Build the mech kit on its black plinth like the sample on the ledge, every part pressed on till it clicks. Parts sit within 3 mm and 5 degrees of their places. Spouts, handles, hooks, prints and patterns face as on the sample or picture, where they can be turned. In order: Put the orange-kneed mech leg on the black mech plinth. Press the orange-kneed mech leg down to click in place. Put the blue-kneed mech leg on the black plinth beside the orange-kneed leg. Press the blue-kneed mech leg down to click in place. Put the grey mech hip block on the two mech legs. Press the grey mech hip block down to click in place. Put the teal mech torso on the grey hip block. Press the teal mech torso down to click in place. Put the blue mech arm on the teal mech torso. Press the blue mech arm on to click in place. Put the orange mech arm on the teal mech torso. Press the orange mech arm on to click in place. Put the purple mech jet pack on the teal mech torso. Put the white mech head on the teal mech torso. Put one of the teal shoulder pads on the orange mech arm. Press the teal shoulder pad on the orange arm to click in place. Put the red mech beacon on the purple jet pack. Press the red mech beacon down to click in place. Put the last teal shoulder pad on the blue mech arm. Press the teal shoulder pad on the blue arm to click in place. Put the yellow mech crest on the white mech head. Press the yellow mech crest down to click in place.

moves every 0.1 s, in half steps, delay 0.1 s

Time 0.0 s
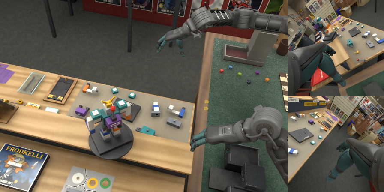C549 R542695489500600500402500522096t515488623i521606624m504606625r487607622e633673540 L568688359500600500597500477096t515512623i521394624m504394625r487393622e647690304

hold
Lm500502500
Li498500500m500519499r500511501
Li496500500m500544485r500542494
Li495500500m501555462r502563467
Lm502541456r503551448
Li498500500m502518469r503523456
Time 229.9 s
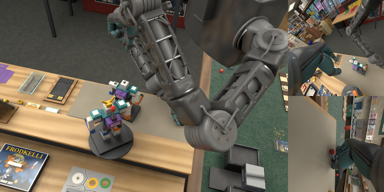C549 R559742423519564426597500525011t515528625i515565626m506543574r490540566e485671520 L491623411499600500553500415019t515477624i515430625m506456574r490460566e548630336

Rt500505500i501492500
Rt500505500i501492500
Rt500503499i501494498
Rt501510496i502489495m500500498r500500498
Rt502517494i503484493m500500497r500500497
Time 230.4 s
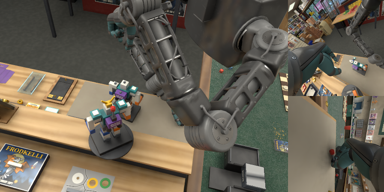C549 R559742423519564426597500525005t515531625i516558627m506543574r490540566e485670520 L491623411499600500553500415019t515477624i515430625m506456574r490460566e548630336

Rt502519493i503483493m500500497
Rm500500497r500500497
Rt502518494m500500497r500500497
Rt502517495m500500497
Rm500500497r500500497
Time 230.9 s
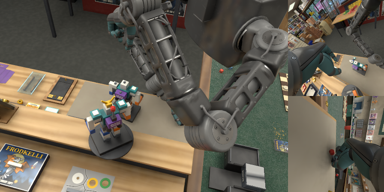C549 R559742423519564426597500525003t515532624i517557626m506544569r490541561e485671520 L491623411499600500553500415019t515477624i515430625m506456574r490460566e548630336

R500498500
R500488500t503517494m500500497r500501497
R497472501e485484498
R488448500506502499500m500500497r500501498e472468496
R475428499515504498500
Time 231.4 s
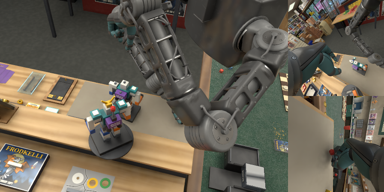C549 R558738423519564426597500525003t515532624i517558626m506544565r490541558e484669520 L491623411499600500553500415019t515477624i515430625m506456574r490460566e548630336

R456416499530510497500
R439412500540514496500t503517495m500501499r500501499
R426412501547516496500
R422414501548516495500e457426483
R418420499548516495500
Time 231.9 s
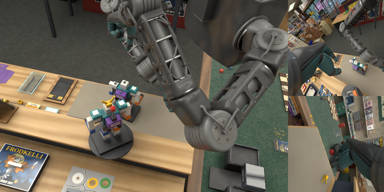C549 R544717424514584448599492513004t516532624i517557626m506545563r490543556e472654518 L491623411499600500553500415019t515477624i515430625m506456574r490460566e548630336

R417426498551516494500
R417432498551516494500
R417438498551516494500
R414446498553516495500
R411452499553516495500e485452463
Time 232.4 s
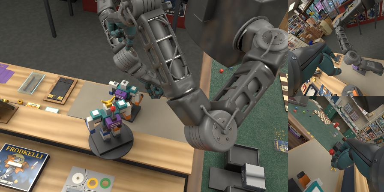C549 R522700426514598488599485493004t516532624i517557626m506545563r490543556e465638513 L491623411499600500553500415019t515477624i515430625m506456574r490460566e548630336

R409460498554518496500
R408468500554518496500
R408478500554518496500
R408490500553516495500e501482444
R418506499550516496500
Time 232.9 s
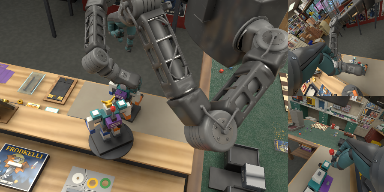C549 R498691427519592533595490472004t516532624i517557626m506545563r490543556e463629502 L491623411499600500553500415019t515477624i515430625m506456574r490460566e548630336

R434522499546514498500t504518494
R461532499536510499500
R479534499526508500500
R493524500
R497510501504500500500
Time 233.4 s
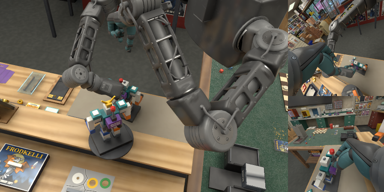C549 R486696428526577559592499460004t517532624i517557626m506545563r490543556e465631489 L491623411499600500553500415019t515477624i515430625m506456574r490460566e548630336

hold
hold
R499502502497498501500
R497504505494496501500
R498506503
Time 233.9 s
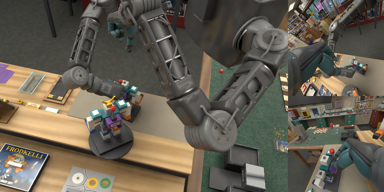C549 R486697428525577559592499461004t517532624i517557626m506545563r490543556e466632488 L491623411499600500553500415019t515477624i515430625m506456574r490460566e548630336

R499510502
R500510500
R500508500
hold
hold
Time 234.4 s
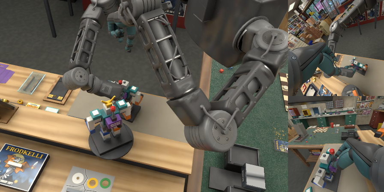C549 R485699428525578558593499462004t517532624i517557626m506545563r490543556e466633488 L491623411499600500553500415019t515477624i515430625m506456574r490460566e548630336

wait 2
R500502500500498500500
R500504500
R502506501
R500506500
R500508500
R500508500
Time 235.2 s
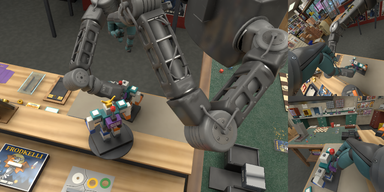C549 R485700429524578558593499463004t517532624i517557626m506545563r490543556e466634488 L491623411499600500553500415019t515477624i515430625m506456574r490460566e548630336

R500508500t501517494
R500504500
hold
R500502500
hold
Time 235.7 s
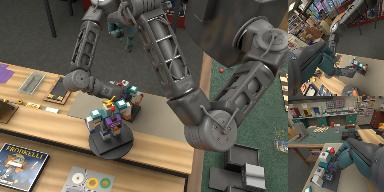C549 R486701428524578558593499463004t517532624i517558626m506545563r490543556e466634487 L491623411499600500553500415019t515477624i515430625m506456574r490460566e548630336

Rt500513496i501487495
Rt500504499i500496499
Rt500499500i500501500
Rt500497500i500503500
Rt500495500i500505500
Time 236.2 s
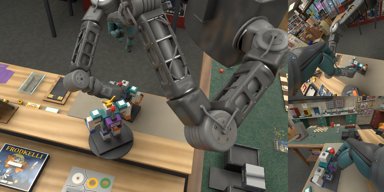C549 R485701428524578558593499463005t517531624i517558626m506545563r490543556e466634487 L491623411499600500553500415019t515477624i515430625m506456574r490460566e548630336

Rt499491500i499511500m500499505r500498504
Rt497491500i498512499m500499504r500499505
Rt497492500i498511499m500499508r500500506
Rt497494500i498508499m500500506r500499506
R499500502t499502500i499502500m500500506
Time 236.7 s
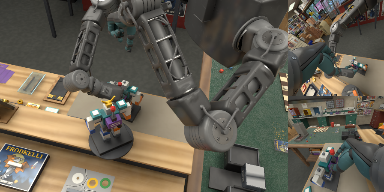C549 R485701428524578558593499463020t516522624i515570625m506543568r490542561e466634487 L491623411499600500553500415019t515477624i515430625m506456574r490460566e548630336

R496498502t500505500i500497501r500499503
R497488501i500495501e497486501
R501472498
R500448500491498499500
R498428503482494498500i500499500
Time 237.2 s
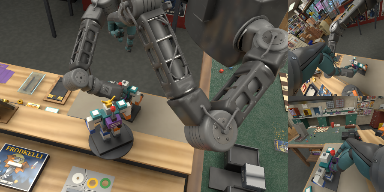C549 R485699428524578558593499463016t515525624i515569625m507543574r490540566e466632488 L491623411499600500553500415019t515477624i515430625m506456574r490460566e548630336

R492412509467488496500e481460549
R490412513457484494500e483460562
R486434515449480494500
R486464515447480498500
R485500512451480500500
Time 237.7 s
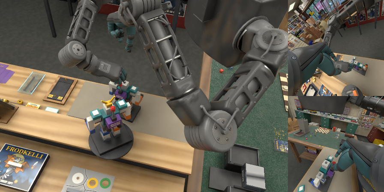C549 R483680430521592534596486476016t515525624i515569625m507543574r490540566e462624501 L491623411499600500553500415019t515477624i515430625m506456574r490460566e548631336

R486524510456482503500
R490534505465486504500
R493528500476490504500
R497516498487494502500
hold
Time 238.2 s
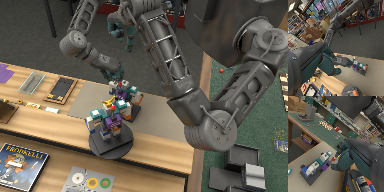C549 R480684431517599502598483496016t515525624i515569625m507543574r490540566e462628513 L491623411499600500553500415019t515477624i515430625m506456574r490460566e548630336

hold
hold
R494502501
R492504502
R493508503e498492499
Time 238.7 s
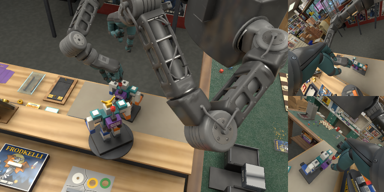C549 R479685430517599500599483497016t515525624i515569625m507543574r490540566e462629513 L491623411499600500553500415019t515477624i515430625m506456574r490460566e548630336

R499508502e499498497
R503508499e501504498
R506510501e501502503
R506510501i500499500e500502500 L500502500
hold
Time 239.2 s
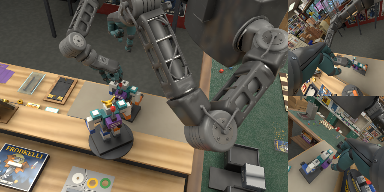C549 R479686431517598500598483497016t515525624i515569625m507543574r490540566e462628513 L491623411499600500553500415019t515477624i515430625m506456574r490460566e548630336

hold
hold
R502512504
R505516503
R505518503
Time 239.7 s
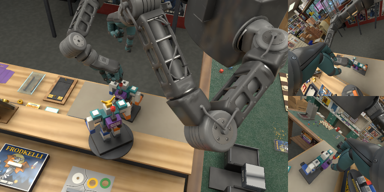C549 R480686431518598500598482497015t515525624i515568625m507543574r490540566e462628513 L491623411499600500553500415019t515477624i515430625m506456574r490460566e548630336

R505520503
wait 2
R507524504
R507528504i501501501
R508532505
R507536507
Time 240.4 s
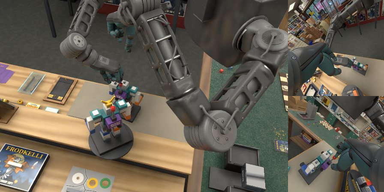C549 R480686431519598500598481497015t515525624i515566624m507543574r490540566e463629513 L491623411499600500553500415019t515477624i515430625m506456574r490460566e548630336

Ri500503502
Ri500504502
Ri500505503
hold
Ri499506503
R510540506
R513542506
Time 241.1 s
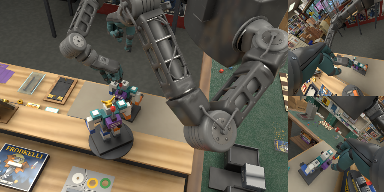C549 R480686431519598499598481497014t515525624i515566625m507543574r490540566e463629513 L491623411499600500553500415019t515477624i515430625m506456574r490460566e548631336

R515546507i500506501
R515548507i500507501
hold
Ri500505502
hold
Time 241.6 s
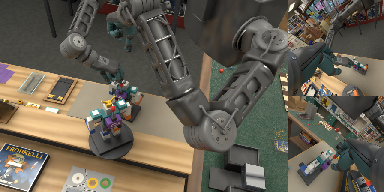C549 R480687431520598499598480497016t515525624i515570625m507543574r490540566e463630513 L491623411499600500553500415019t515477624i515430625m506456574r490460566e548630336

Ri501502502
Ri502497501
R509536508i503487500
R504524509i504477500
R497514508i505471499
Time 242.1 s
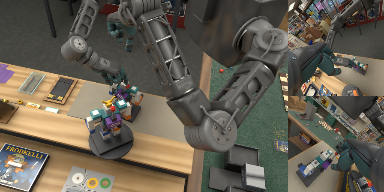C549 R482689430521598499598479497027t515525624i512591626m507543574r490540566e463631513 L491623411499600500553500415019t515477624i515430625m506456574r490460566e548631336

R494506506i506467497
R491502504i506465496
R489500503i506465494
R492502502i504470493
R500498500
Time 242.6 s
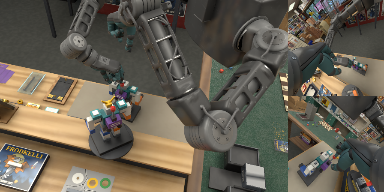C549 R480686431519598500598481497012t515525624i517561624m507543574r490540566e463629513 L491623411499600500553500415019t515477624i515430625m506456574r490460566e548630336

R499486497i498510503
R498484499i497517505
R500484500i497516504e497484501
R502478501i498509501
R500478500
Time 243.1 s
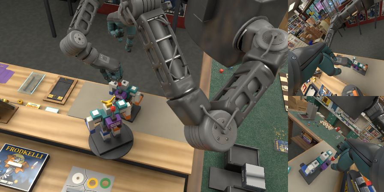C549 R480684431517599500598483497014t515525624i516565625m507543574r490540566e462628513 L491623411499600500553500415019t515477624i515430625m506456574r490460566e548630336

hold
hold
hold
R494520501
R491538504
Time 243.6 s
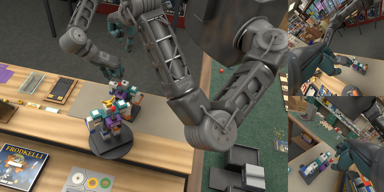C549 R480681431517599501599483497016t515525624i515568625m507543574r490540566e462626513 L491623411499600500553500415019t515477624i515430625m506456574r490460566e548630336

R492534505
R497520501
R504510498
R511512497i500499501
hold
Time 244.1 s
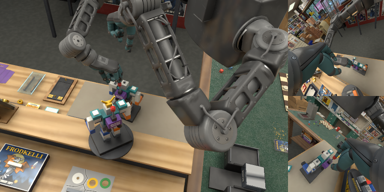C549 R479686431517598500598483497016t515525624i515569625m507543574r490540566e462629513 L491623411499600500553500415019t515477624i515430625m506456574r490460566e548630336

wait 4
R503514502
hold
R505514503
Ri501499500
hold
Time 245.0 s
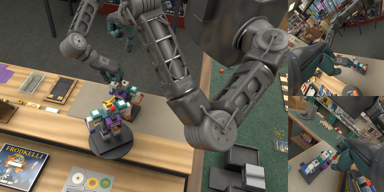C549 R480686430518598500598482497016t515525624i515568625m507543574r490540566e463629513 L491623411499600500553500415019t515477624i515430625m506456574r490460566e548630336

hold
hold
R502512501
R502506501
R502500501
R502496501i499500500
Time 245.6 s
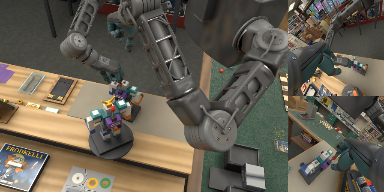C549 R480686430518598500598482497015t515525624i516568625m507543574r490540566e462629513 L491623411499600500553500415019t515477624i515430625m506456574r490460566e548630336

R500488500
R500480500
R500476500e497482501
R500484500
hold
